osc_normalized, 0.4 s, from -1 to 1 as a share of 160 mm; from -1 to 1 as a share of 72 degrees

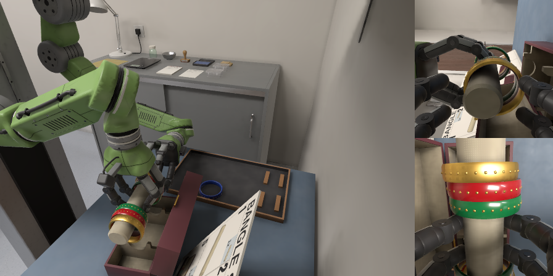R 490 -121 140, 0 0 -100, -98 -17 0, 32, tips 18 -24 146, 18 24 145, -18 24 145, -18 -24 146. L 474 -30 135, 17 -98 5, 1 -5 -100, 69, tips 18 42 147, 18 -43 147, -18 -43 147, -18 43 147. Base. Camera 770 -428 536, -30 79 -53, 94 35 -1

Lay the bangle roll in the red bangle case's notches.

[0.000, 0.000, 0.000, 0.000, 0.000, 0.000, 0.73, 0.000, 0.000, 0.000, 0.000, 0.000, 0.000, 0.000, 0.000, 0.000, 0.000, 0.000, 0.000, 0.000, 0.000, 0.000, 0.000, 0.000, 0.000, 0.36, 0.000, -0.074, -0.012, 0.000, 0.097, -0.018, 0.000, 0.098, -0.018, 0.000, -0.095, -0.018, 0.000, 0.000, 0.000]
